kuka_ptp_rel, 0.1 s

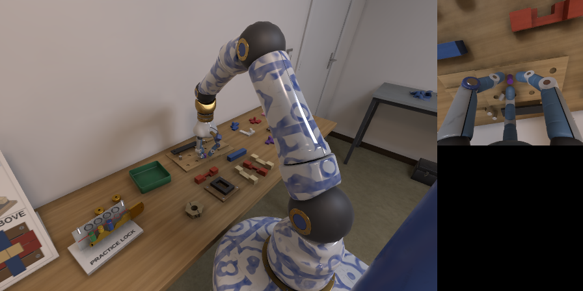R joints 9 37 -3 93 3 51 -67, 550 -103 32, -1 0 -100, 60 80 -1, 24, tips 0 -19 147, 17 10 147, -17 10 147. Torso joints 517. Base. Camera -22 335 529, 63 -56 -54, -64 -77 5

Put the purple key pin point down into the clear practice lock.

GRIP(23.8)
